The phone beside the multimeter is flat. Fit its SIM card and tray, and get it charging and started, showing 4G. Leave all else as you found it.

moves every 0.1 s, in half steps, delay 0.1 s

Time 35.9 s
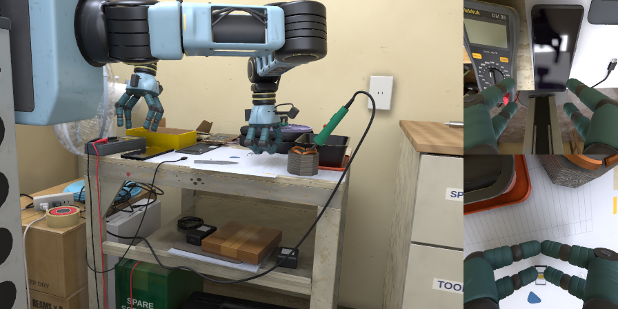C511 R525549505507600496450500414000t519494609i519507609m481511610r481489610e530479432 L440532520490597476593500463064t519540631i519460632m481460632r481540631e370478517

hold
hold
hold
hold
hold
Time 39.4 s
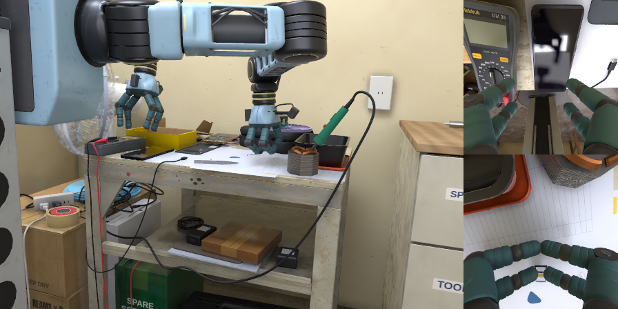C511 R525549505507600496450500414000t519494609i519507609m481511610r481489610e530479432 L440532520490597476593500463064t519540631i519460632m481460632r481540631e370478517

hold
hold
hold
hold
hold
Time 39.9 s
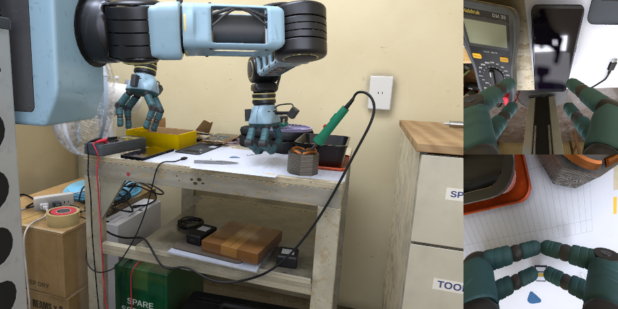C511 R525549505507600496450500414000t519494609i519507609m481511610r481489610e530479432 L440532520490597476593500463064t519540631i519460632m481460632r481540631e370478517

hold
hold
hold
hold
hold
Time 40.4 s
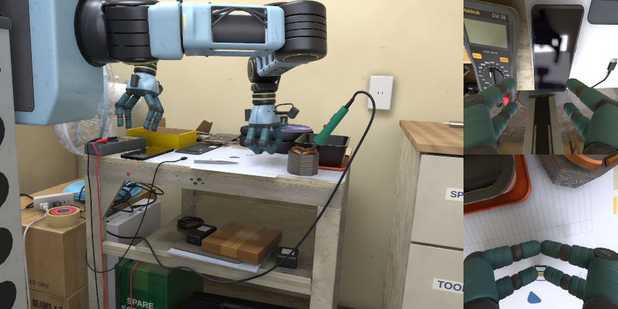C511 R525549505507600496450500414000t519494609i519507609m481511610r481489610e530479432 L440532520490597476593500463064t519540631i519460632m481460632r481540631e370478517

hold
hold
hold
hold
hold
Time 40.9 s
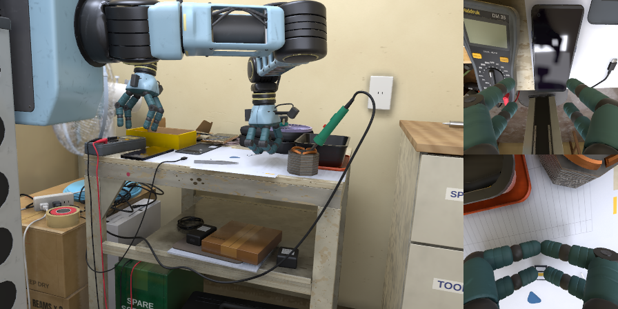C511 R525549505507600496450500414000t519494609i519507609m481511610r481489610e530479432 L440532520490597476593500463064t519540631i519460632m481460632r481540631e370478517

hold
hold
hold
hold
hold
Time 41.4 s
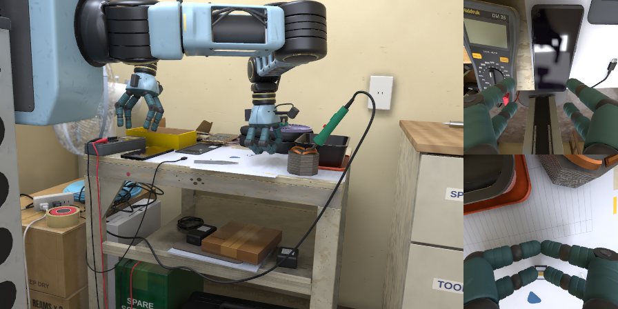C511 R525549505507600496450500414000t519494609i519507609m481511610r481489610e530479432 L440532520490597476593500463064t519540631i519460632m481460632r481540631e370478517

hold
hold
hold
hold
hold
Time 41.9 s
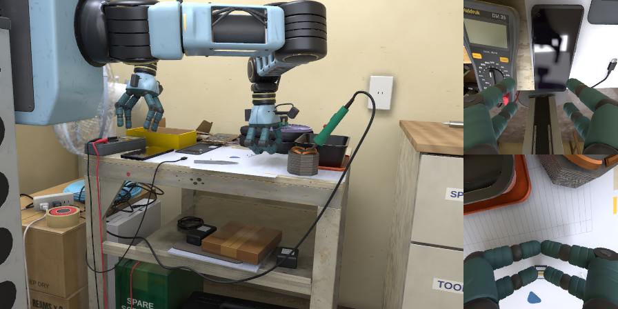C511 R525549505507600496450500414000t519494609i519507609m481511610r481489610e530479432 L440532520490597476593500463064t519540631i519460632m481460632r481540631e370478517

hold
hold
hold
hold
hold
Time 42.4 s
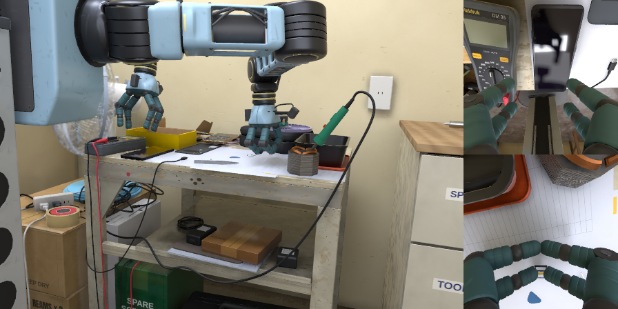C511 R525549505507600496450500414000t519494609i519507609m481511610r481489610e530479432 L440532520490597476593500463064t519540631i519460632m481460632r481540631e370478517

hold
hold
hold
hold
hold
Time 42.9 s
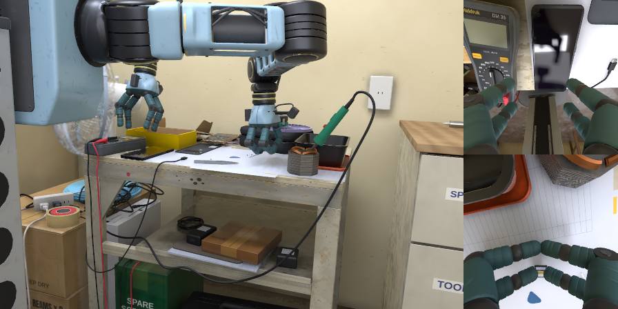C511 R525549505507600496450500414000t519494609i519507609m481511610r481489610e530479432 L440532520490597476593500463064t519540631i519460632m481460632r481540631e370478517

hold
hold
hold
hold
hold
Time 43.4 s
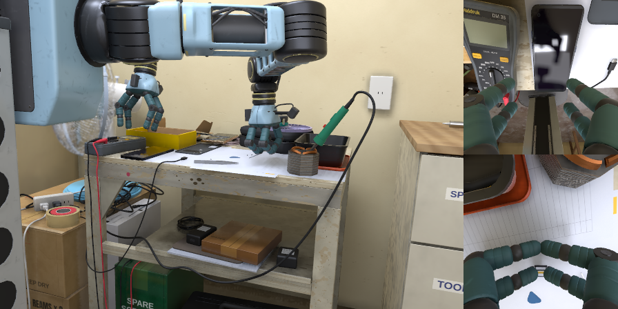C511 R525549505507600496450500414000t519494609i519507609m481511610r481489610e530479432 L440532520490597476593500463064t519540631i519460632m481460632r481540631e370478517

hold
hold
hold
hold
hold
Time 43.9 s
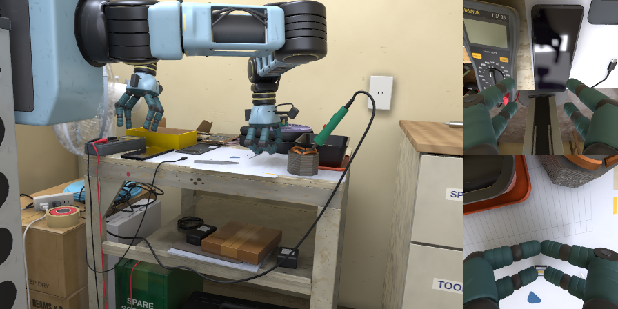C511 R525549505507600496450500414000t519494609i519507609m481511610r481489610e530479432 L440532520490597476593500463064t519540631i519460632m481460632r481540631e370478517

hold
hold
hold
R498504500
R498510500
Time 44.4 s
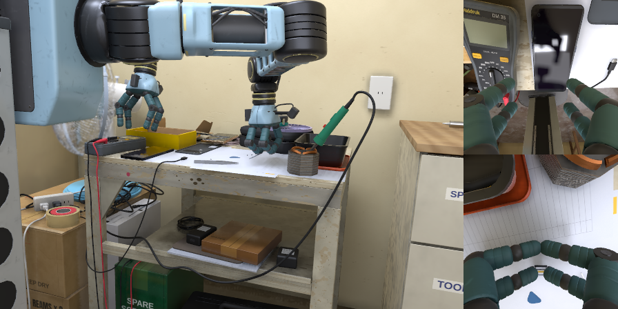C511 R525549505507600496450500414000t519494609i519507609m481511610r481489610e530479432 L440532520490597476593500463064t519540631i519460632m481460632r481540631e370478517

R498514498
R498516498
R498514498
R498514498
R498512498t500502499
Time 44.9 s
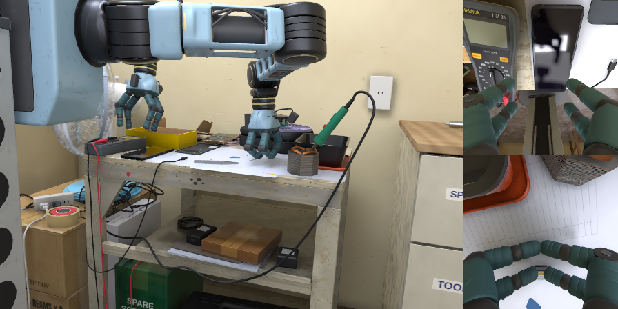C511 R525552505507600496450500414000t519494609i519507609m481511610r481489610e530480433 L440532520490597476593500463064t519540631i519460632m481460632r481540631e370478517

R498510500
R498508500
R498508500t500501499
R498506498
R500506498
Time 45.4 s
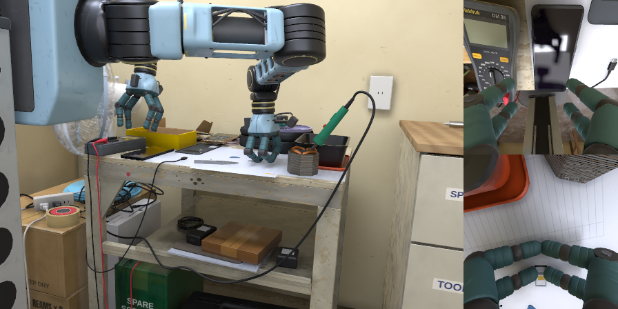C511 R525554505507600496450500414000t519494609i519507609m481511610r481489610e530480434 L440532520490597476593500463064t519540631i519460632m481460632r481540631e370478517

Rt500503498i500495497m500494496r500506496
Rt500505497i500493495m500492495r500508495
hold
Ri500493495
Rt500505498i500493496
hold
Rt500507496i500489493m500489493r500511493
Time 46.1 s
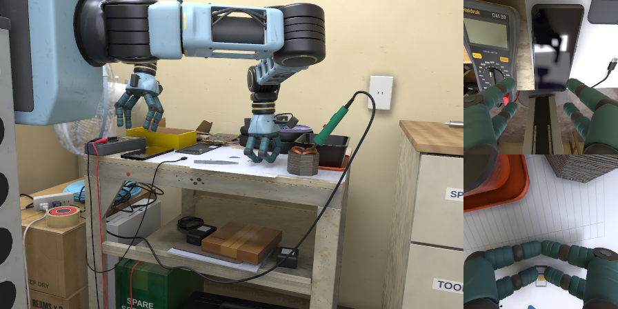C511 R525555505507600496450500414000t519495609i519506609m481511609r481489609e530480434 L440532520490597476593500463064t519540631i519460632m481460632r481540631e370478516

Rt500509494i500487490m500486490r500513490
Ri500486489
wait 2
R498502498t500507494i500488491m500488491r500512491
Rt500500497i500496495m500494495r500506495
R498500498t500493500i500505499m500501499r500499499
Rt500490500i500509500m500503500r500496500
R497496496t500492501m500504500
Rm500504501r500495501
R500492498r500497501
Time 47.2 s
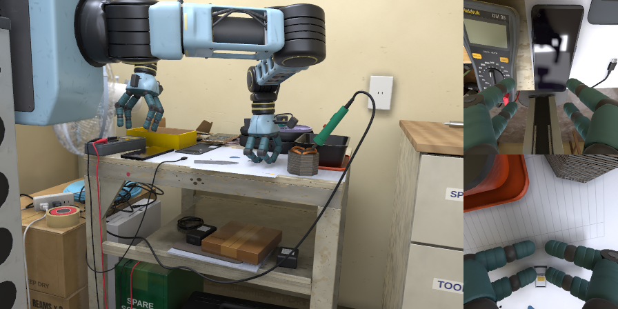C511 R525555505507600496450500414011t519486609i519513609m481514609r481487609e530480434 L440532520490597476593500463064t519540631i519460632m481460632r481540631e370478516

R500490500m500501500r500499500
R498488502
R495490507r500501500
R493492509
R494494511
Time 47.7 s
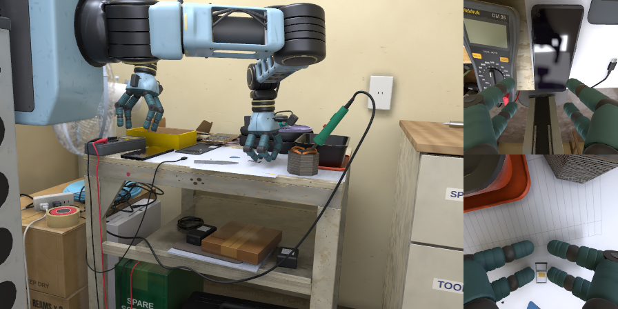C511 R525553506507600496450500414013t519485609i519515609m481515609r481485609e530480434 L440532520490597476593500463064t519540631i519460632m481460632r481540631e370478517

R496496511
R496498513
R496502511
R495504509
hold
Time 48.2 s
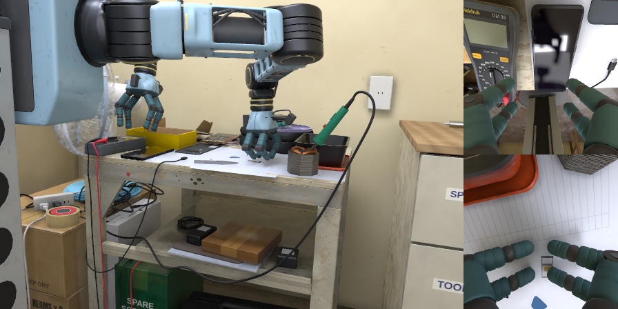C511 R524553508507600496450500414013t519485609i519515609m481515609r481486609e530480436 L440532520490597476593500463064t519540631i519460632m481460632r481540631e370478517

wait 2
R500500500
R500502500
R500502500
R500502500
R500502500
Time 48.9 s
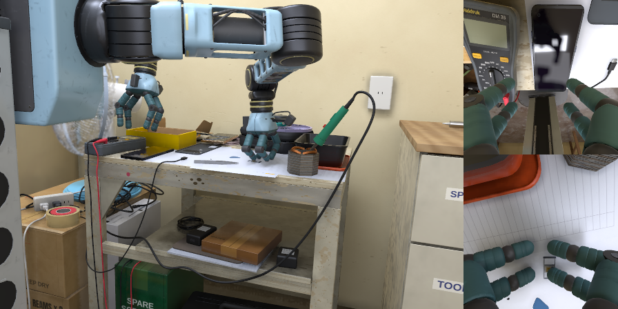C511 R524554509507600496450500414013t519485609i519515609m481515609r481486609e529480437 L440532520490597476593500463064t519540631i519460632m481460632r481540631e370478517

hold
R500500498
Rm500500501
R501498496
R501498496
R502498498m500500501
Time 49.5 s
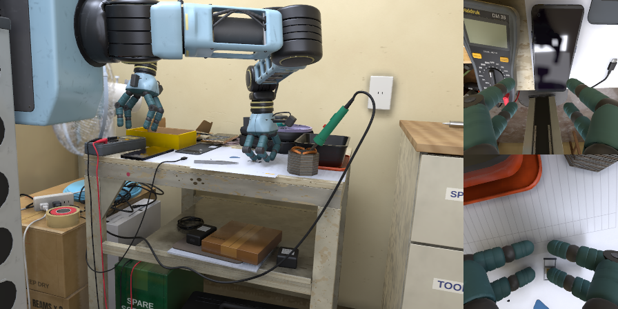C511 R525554509507600496450500414013t519485609i519515609m481514608r481486609e529480437 L440532520490597476593500463064t519540631i519460632m481460632r481540631e370478516

Rm500500501
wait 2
R496496501
R494492501502500502500
R491492506503500506500
R489494508503500508500
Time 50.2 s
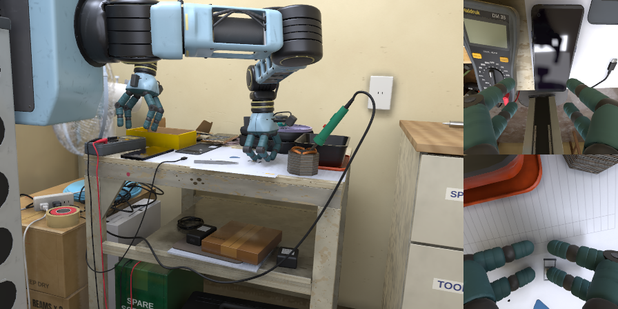C511 R525554509507600496450500414013t519485609i519515609m481514609r481486609e529480437 L440532520490597476593500463064t519540631i519460632m481460632r481540631e370478516

R487498508506502509500e497494507
R485500508506502509500
R489502508
R491504506503500506500
R494504503
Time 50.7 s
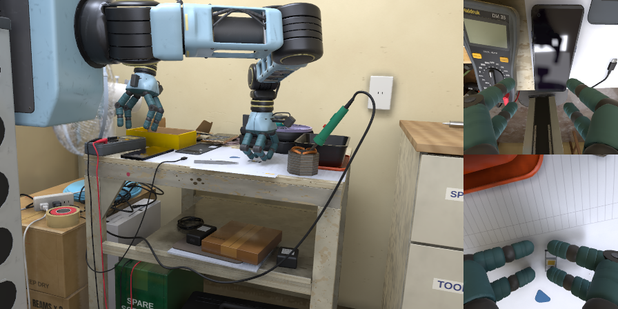C511 R523554511501600499449500414013t519485609i519515609m481515610r481486609e529479437 L440532520490597476593500463064t519540631i519460632m481460632r481540631e370478516

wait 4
R500500498
hold
R500500498
R502500498
hold
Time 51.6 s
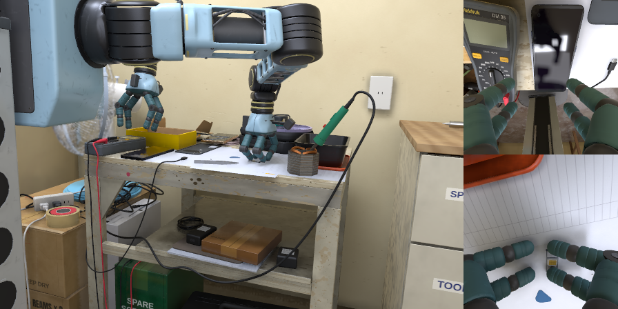C511 R522555511499600500449500414013t519485609i519515609m481515610r481486609e529480438 L440532520490597476593500463064t519540631i519460632m481460632r481540631e370478516

R502500498
hold
R501498496m500500499
hold
hold
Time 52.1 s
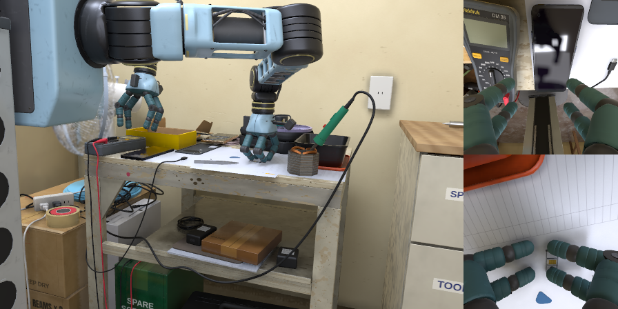C511 R523555511499600500449500414013t519485609i519515609m481514609r481486609e529480437 L440532520490597476593500463064t519540631i519460632m481460632r481540631e370478516

R500498498
Rm500500501
hold
hold
R499492496500500498500
R501486494
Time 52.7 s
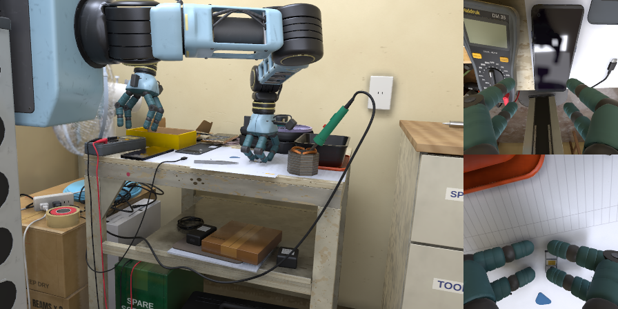C511 R523555511499600500449500414013t519485609i519515609m481514609r481486609e529480437 L440532520490597476593500463064t519540631i519460632m481460632r481540631e370478516

R504486487497500494500
R505490483497498492500
R507492479494498491500
R509494478494498491500
R507498481495500493500
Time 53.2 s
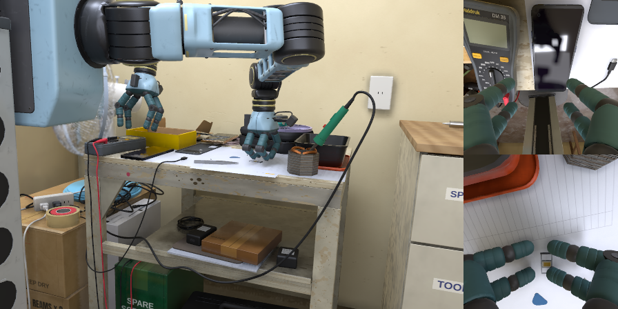C511 R524553508503600498450500414013t519485609i519515609m481514609r481486609e530479435 L440532520490597476593500463064t519540631i519460632m481460632r481540631e370478516

R506504485497500494500
R502504489
hold
hold
hold
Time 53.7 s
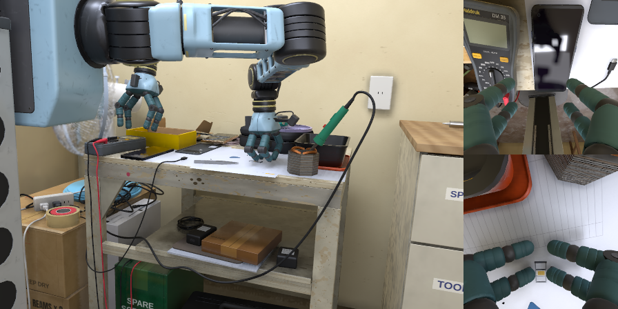C511 R526553505507600496450500414013t519485609i519515609m481514609r481486609e530480434 L440532520490597476593500463064t519540631i519460632m481460632r481540631e370478516

R498500500500498500500
R498504500
hold
R500504498500498500500
R500504498
hold
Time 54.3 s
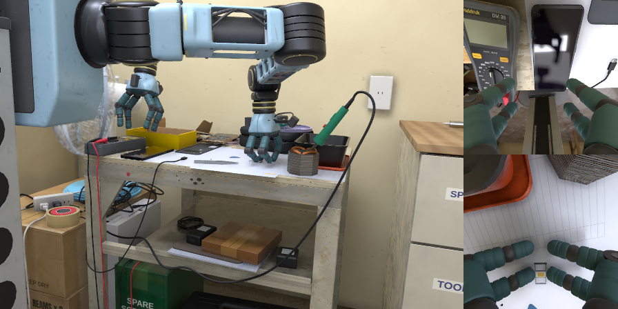C511 R526554506507600496451500413013t519485609i519515609m481514609r481486609e530480434 L440532520490597476593500463064t519540631i519460632m481460632r481540631e370478516

hold
Rm500501500
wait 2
Rt500505500i500495500m500495500r500505500
hold
Rt500505500i500495500r500505500
R498500500t500505500i500495500m500495500r500505500
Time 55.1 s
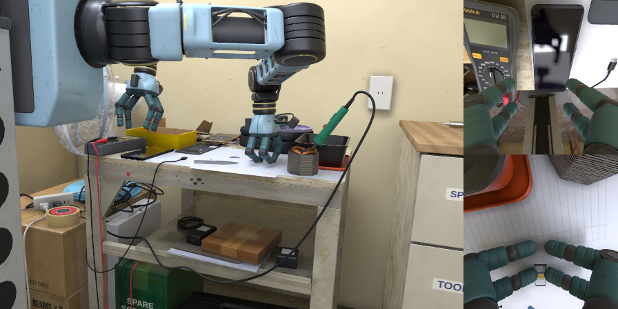C511 R526555505507600496451500413005t519490609i519511609m481511609r481489609e530480434 L440532520490597476593500463064t519540631i519460632m481460632r481540631e370478516

Rt500505500i500495500m500500501r500500501
Rt500505500i500495500m500500499r500500499
Rt500505500i500495500m500500499r500500499
Rt500505499i500494499
Rt500505499i500494499
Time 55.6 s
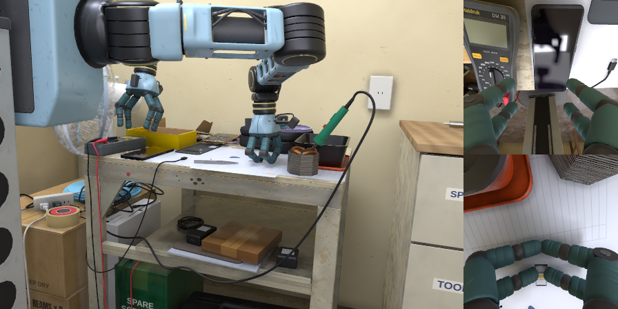C511 R526555506507600496451500413000t519495611i519507611m481511609r481490609e530480434 L440532520490597476593500463064t519540631i519460632m481460632r481540631e370478516

Rt500502498i500497497m500499500r500501500
Rt500504496i500494495m500496498r500504498
Rt500505495i500492493m500494496r500506496
hold
Rt500505496
hold
R498496498
R498494498
R498488498
R500484498
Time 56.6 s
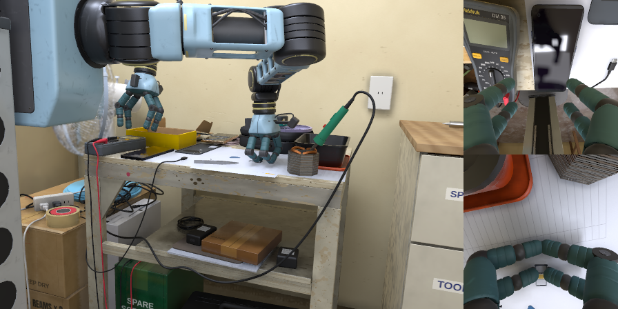C511 R526554506507600496451500413000t519496610i519506610m481511609r481490609e530480434 L440532520490597476593500463064t519540631i519460632m481460632r481540631e370478516

R500480498
R498476498
R498476500t500504498i500494496m500496498r500504498
R498476500t500502498i500496497m500497499r500503499
R498482498i500497497
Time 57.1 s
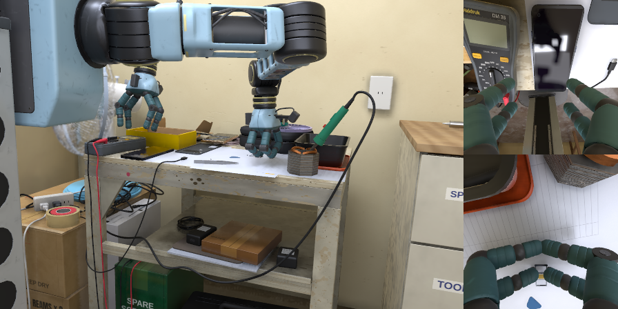C511 R526551505507600496451500413000t519496610i519506610m481511609r481490609e530479433 L440532520490597476593500463064t519540631i519460632m481460632r481540631e370478516

Rt500501498
hold
Ri500497497
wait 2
R483492484500510498500t500501499
R469486469500520498500i500498498
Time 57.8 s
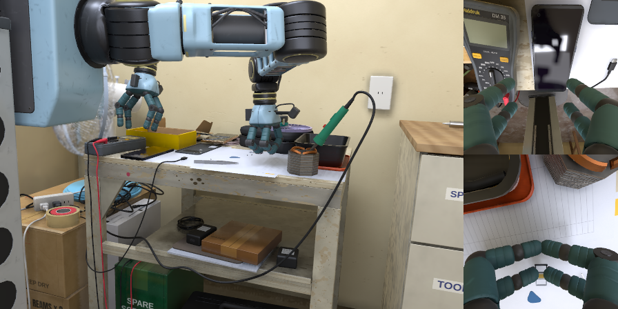C511 R526549505507600496451500413000t519495609i519507610m481511609r481490609e530479433 L440532520490597476593500463064t519540631i519460632m481460632r481540631e370478516

R449484447500534500500
R437484435500544500500 L500502498
R429490426500554500500t500501499 L505518495
R425492425498558502500 L513536494
R425496423498560502500 L521554491
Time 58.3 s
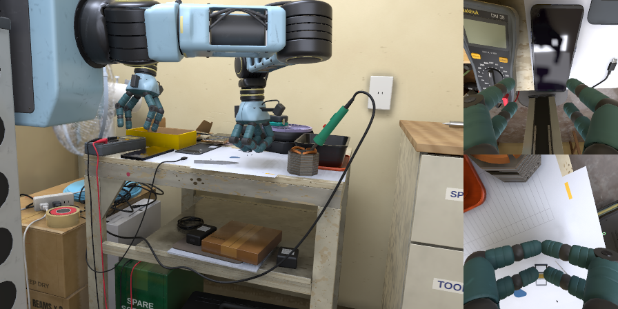C511 R516546495507600495431501427000t519495609i519507609m481511609r481490609e531480425 L440533520490597476593500463065t519540631i519460632m481460632r481540631e371478516

R423498423498560502500i500498498 L523562490
R423498421498560502500 L519558491
R421498424498560502500t500500499 L511550494500500498500
R415500439498556502500 L504534497
R406502458498550500500 L500522498
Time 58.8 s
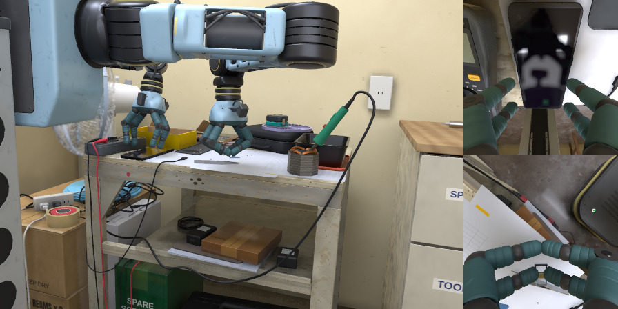C511 R500546479503600493407500463000t519494609i519507609m481511609r481490609e531482414 L445545518490597476593500463065t519540631i519460632m481460632r481540631e376484515

R400506484498542500500e505488556 L498514498
R395510505500534502500e504478588 L498512498e500502500
R395512517500530502500 L498514498e508502499
R394512523500528502500 L498514498i500500499
R395510525500528502500 L498514498i500501499
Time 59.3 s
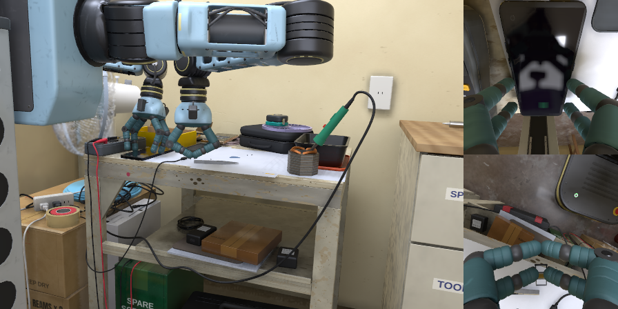C511 R479547475501600493400501493000t519494608i519507609m481511609r481490609e531480426 L445548518491597476593499463066t518541631i519458631m481460632r481540631e376485514

R395512525500528502500
R395512525500526502500t500501499 Li500503500
R395512525500526502500
R393510525500526502500 Lt501500501
R393510525501528504500e436502604 Li500504501
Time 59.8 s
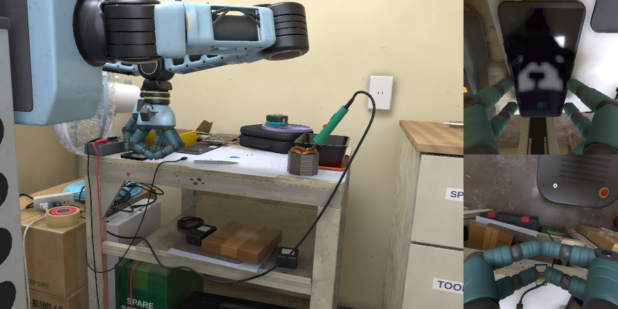C511 R458550481500600492401501513000t519494608i519507609m481511609r481490609e524477452 L445548518493597476593498463067t518540631i519458630m481460632r481540631e375485515

R393512525501528504500e428504597
R395512527500526502500 Li500505501
R404512534500524502500 Lt501500501
R418512542500520502500
R448510543 Li500505500
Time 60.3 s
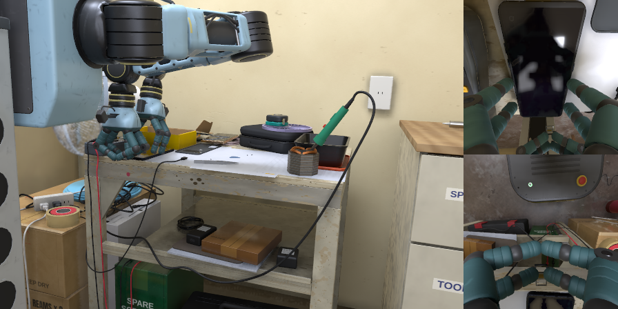C511 R436552486499600492405501532000t519494608i519507609m481511609r481490609e509478473 L445548518493597476593498463067t518541631i519458631m481460632r481540631e375485515

R478506538502508502500 Li500505500
R496502525
Lt501499501i500505500
hold
Li500506500
